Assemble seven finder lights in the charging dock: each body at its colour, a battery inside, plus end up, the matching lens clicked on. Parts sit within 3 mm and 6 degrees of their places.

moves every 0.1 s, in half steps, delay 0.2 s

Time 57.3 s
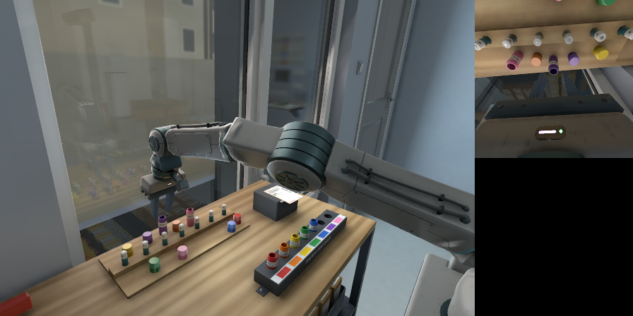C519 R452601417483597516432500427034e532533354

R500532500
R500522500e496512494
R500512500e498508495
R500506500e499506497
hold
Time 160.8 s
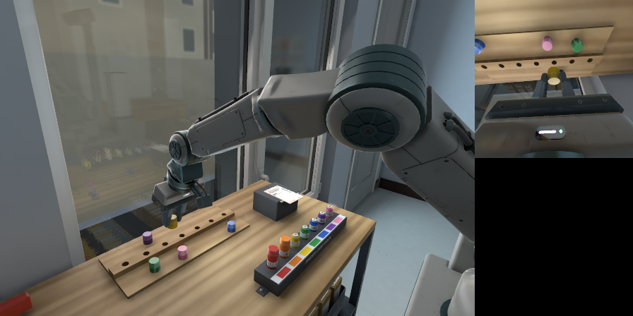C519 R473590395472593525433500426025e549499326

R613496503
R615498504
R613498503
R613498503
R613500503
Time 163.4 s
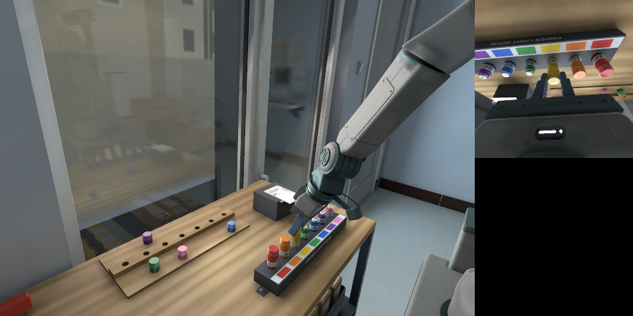C519 R544600398473593525432500426025e590474340

R500514500
R501514498500500500500
R498516499
hold
R498512499
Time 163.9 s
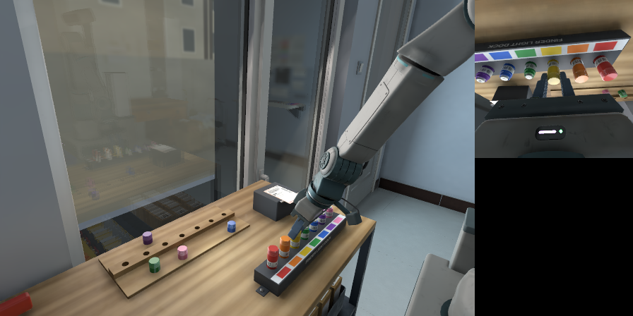C519 R544601398472592526432500426025e591474343

R499506497
R501500498
R501498498
hold
hold
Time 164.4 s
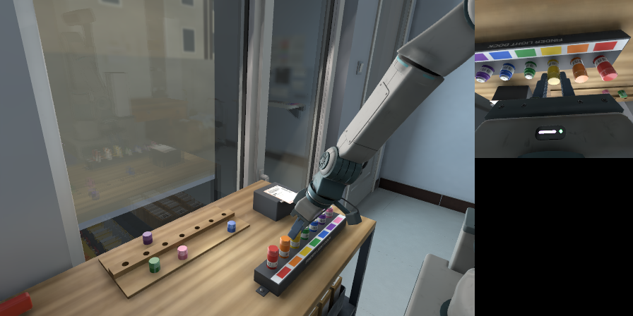C519 R544601398473593525432500426025e590474342

hold
R500500500500500500511
hold
hold
hold
hold
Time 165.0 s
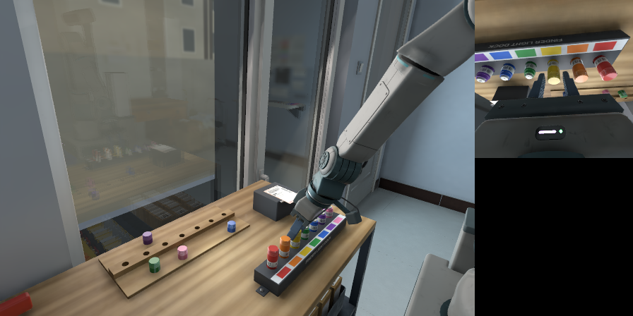C519 R544601398473593525432500426036e590474342

hold
hold
hold
R497500501
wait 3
R500482500
R498462499
R493444497
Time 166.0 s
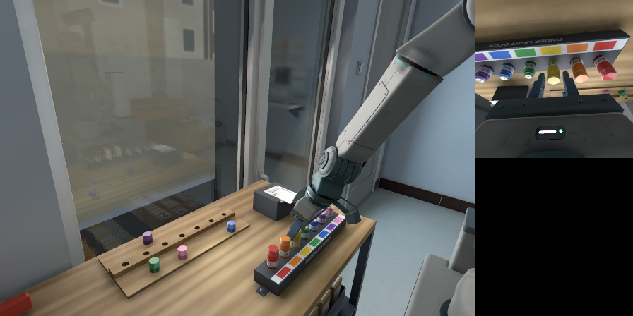C519 R544599398473593525432500426036e590474341

R482438496
R449452492497500497500
R416470486495500496500e447516463
R396488483494502493500
R393496480493500492500
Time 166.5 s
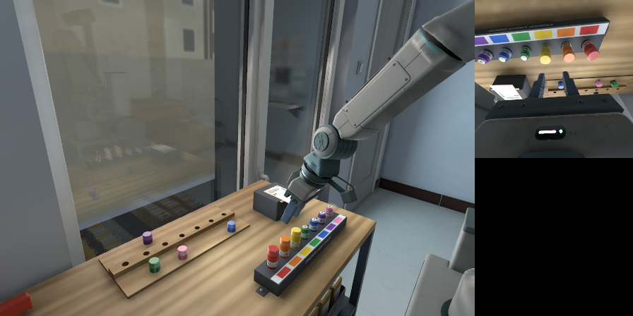C519 R534587396474594524432500426036e590473331

R395500481491500491500
R392502482490500489500
R393502480488500488500
R394502478486500487500
R395500481486500487500
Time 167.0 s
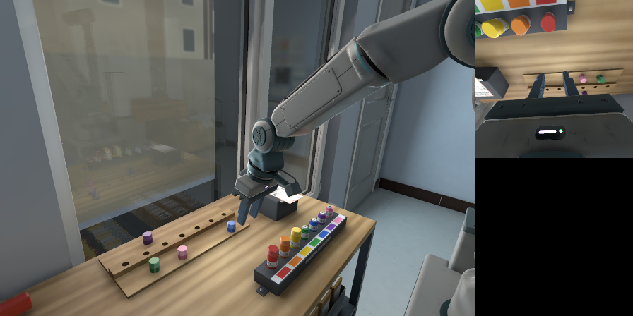C519 R504587390485598515432501427036e567485324

R393500480486500487500
R393502480488500488500
R395502481490498489500
R395508481491498491500
R395516481492500494500
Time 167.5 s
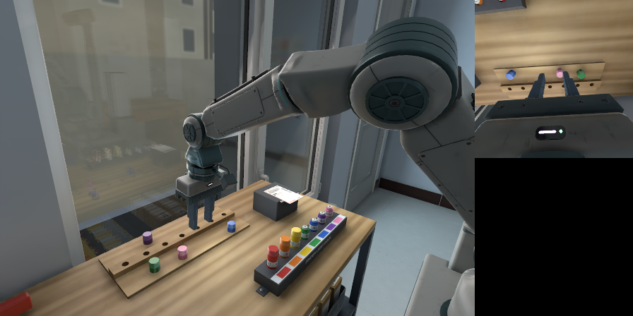C519 R476588384497600505432502427036e546502328

R402532484494500495500
R416546486
R447564491
R476572496
R496558500
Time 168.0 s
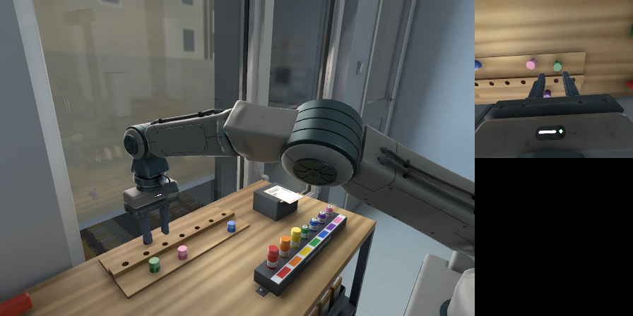C519 R457597381501600501432502427036e532525337

R499538502
R500518500
R500508500
hold
hold
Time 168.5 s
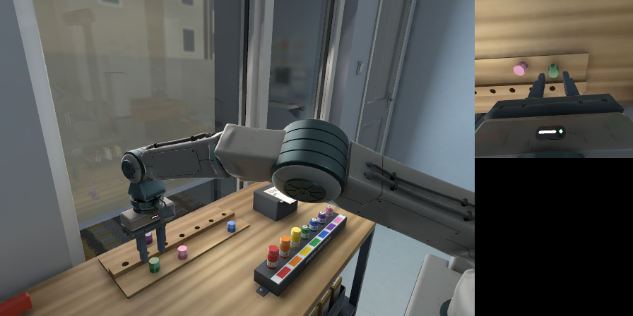C519 R456607381500600501432501427036e531528337

R500508500e496508494
R500518500
R500526500
R500528500
R502524501
R500518500
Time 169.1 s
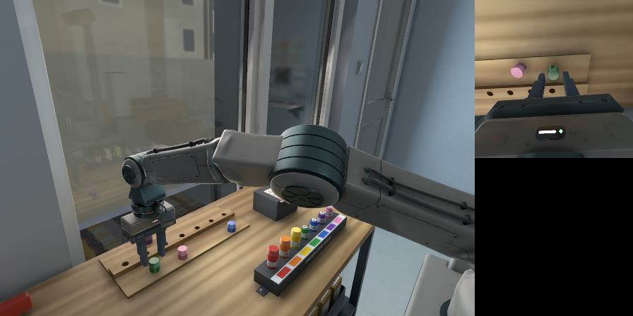C519 R456612381500600501432501427036e530531337

hold
R500504500
R501502498500500500480
hold
hold
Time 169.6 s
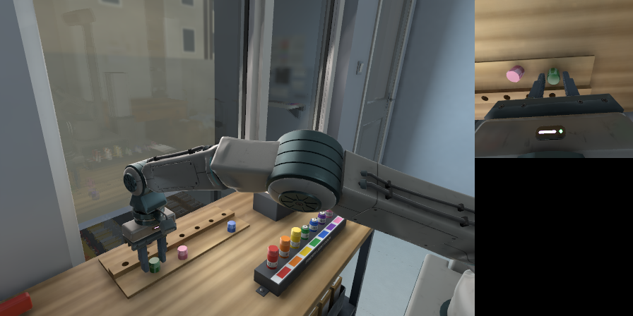C519 R456614381500600501432501427033e529532337

hold
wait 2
R502480501
R510458502
R533434509
R561424517
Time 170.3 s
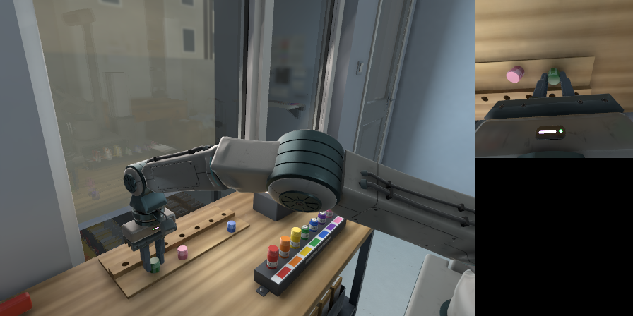C519 R456612381500600501432501427025e530529336

R584428523
R598444525
R605458526e549424483
R607466526e550430487
R608474527e552436493
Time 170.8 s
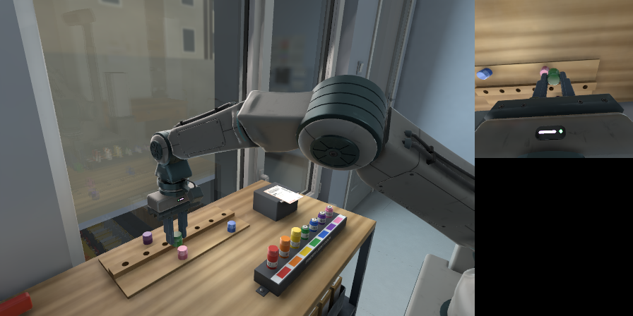C519 R475595386500600501432500426025e542508332

R609480530e553440500
R612486529e553446504
R612490529e554452507
R612494529e553456509
R612496529e551460512
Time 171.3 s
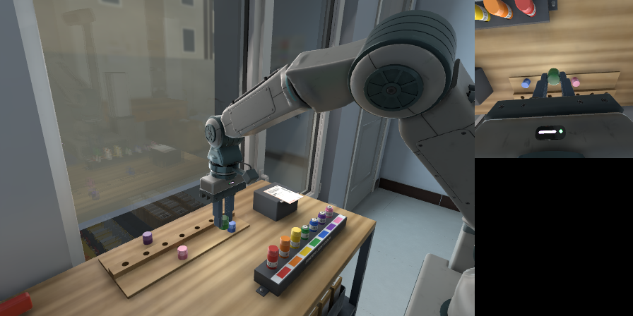C519 R504590393500600501432500426025e556492332

R612498529e550464516
R612500529e549468518
R610500528
R608502527
R602512527
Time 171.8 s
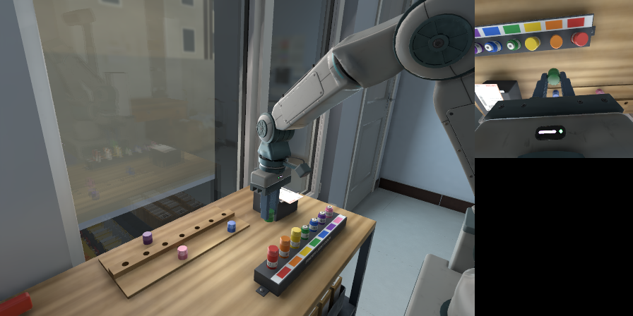C519 R533589401500600501432501426025e570482336

R588524525
R553532513
R522530505
R504518500
R500508500
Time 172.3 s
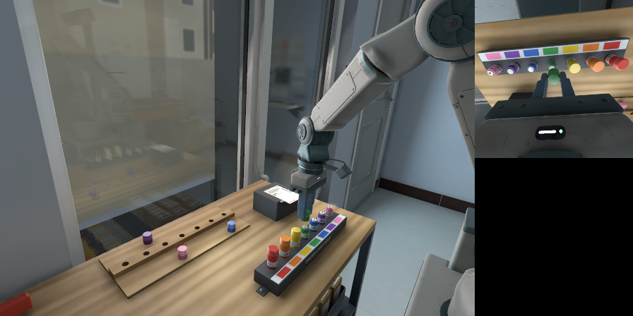C519 R553595407500600501432501426025e575480342

hold
hold
hold
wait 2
R500504500
R500510500
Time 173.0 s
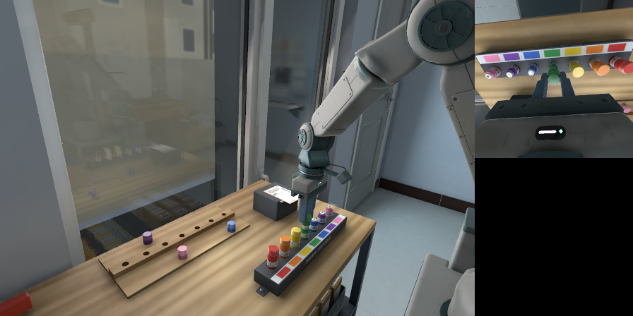C519 R553596407500600501432501426025e574481342

R500516500
R500520500
R502520501
R500518500
R500516500
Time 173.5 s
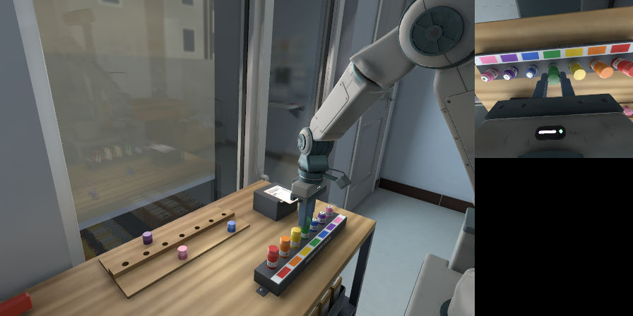C519 R554600407501600501432501427025e572482343

R500514500
R500514500
R500516500
hold
hold
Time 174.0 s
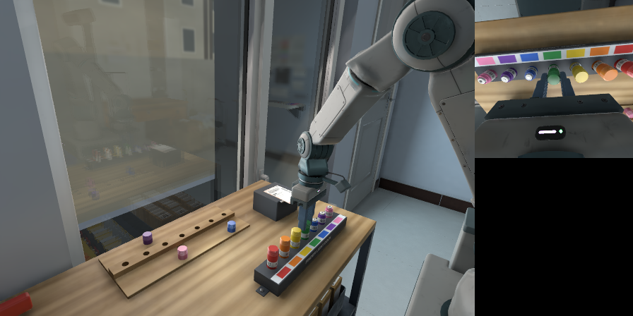C519 R554601407500600501432501426025e571483344

R500508500
R500500500
hold
R500500500
hold
hold
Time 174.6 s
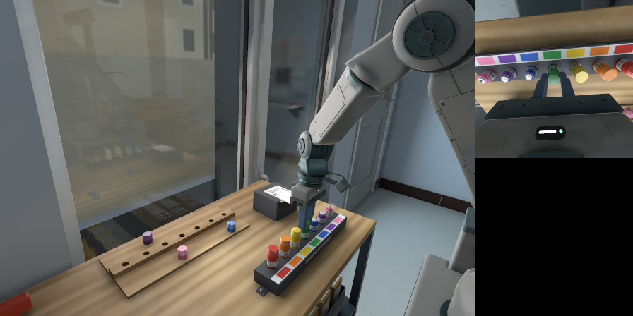C519 R553601407500600501432501426025e571483344

R500500500500500500511
hold
hold
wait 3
R500480500
R498460499
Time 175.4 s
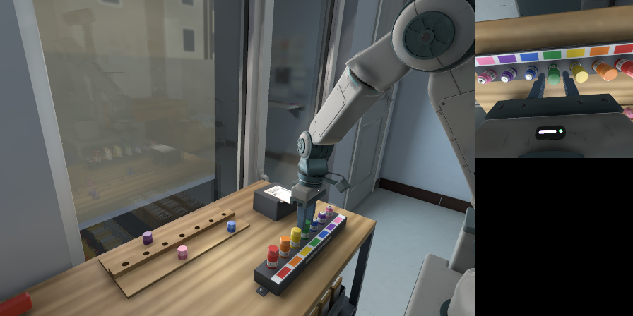C519 R553601407500600501432501426036e571483344

R490444502
R477442507
R445454519e483508490
R415474527e448530503
R397494532
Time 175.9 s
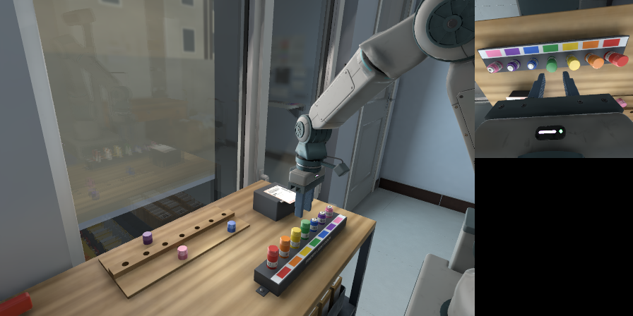C519 R548589409500600501432501427036e574480340

R395506533
R397514534
R397524534
R399534533
R406544532499500502500
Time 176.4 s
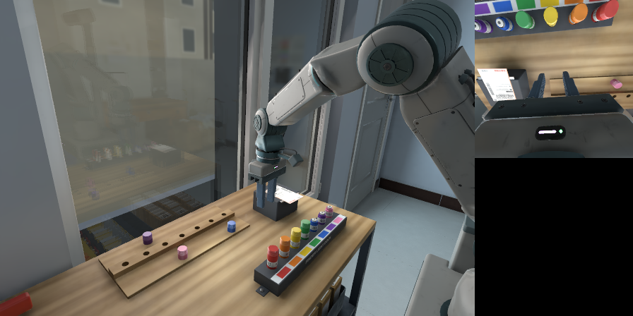C519 R521590417501600501432501427036e556494346

R421556528
R440564521
R465554510
R485536504
R499518502
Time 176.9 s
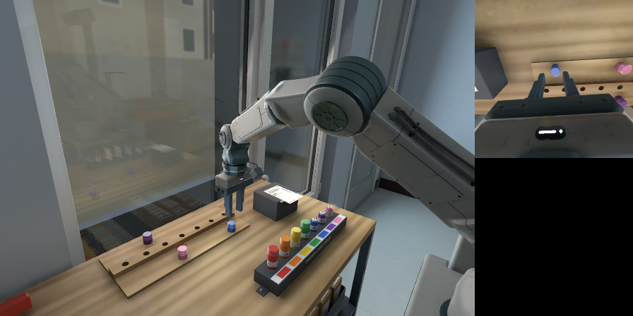C519 R503604423501600500432501426036e544509354

R502508501
hold
hold
R500508500
R500518500
R500526500e487516499
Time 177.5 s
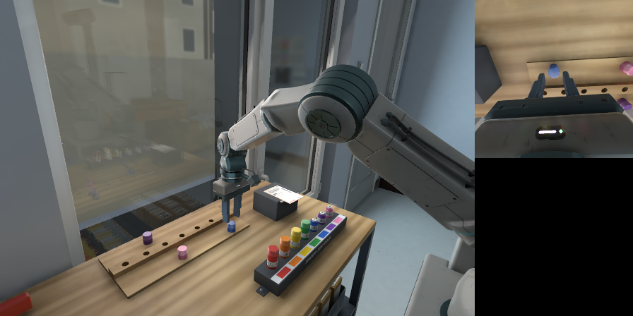C519 R502607423500600500432500427036e543511355

R500528500e487516499
R501524498
R501518498
R500510500
hold
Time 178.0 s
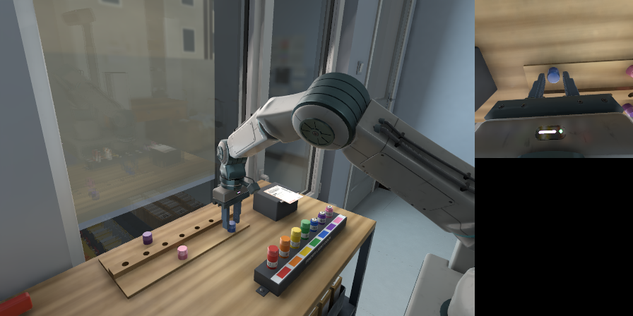C519 R503613423500600500432500427036e541514355

hold
R500500500500500500480
hold
hold
hold
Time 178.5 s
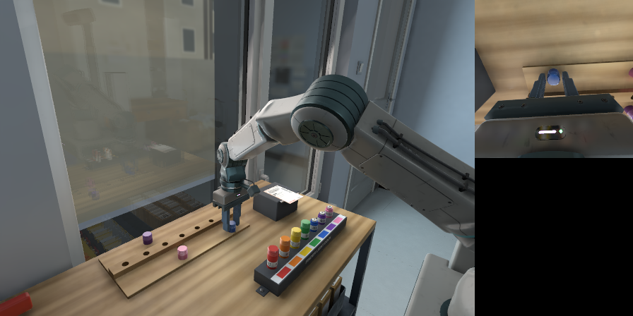C519 R502614423500600500432500427025e541514355

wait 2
R502480501
R509458500
R530434496
R554426492
R577428491
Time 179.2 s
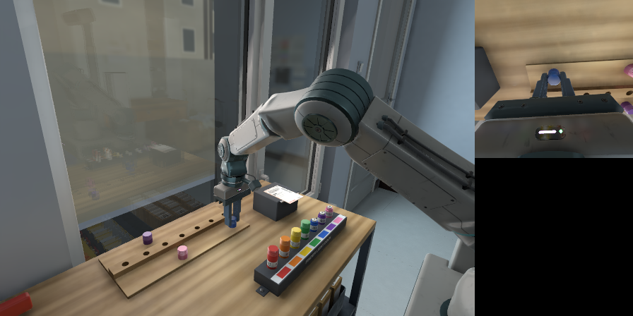C519 R505607423500600500432500427025e544509354

R591440489
R600456488
R605466486
R608474485
R608480485e557456482
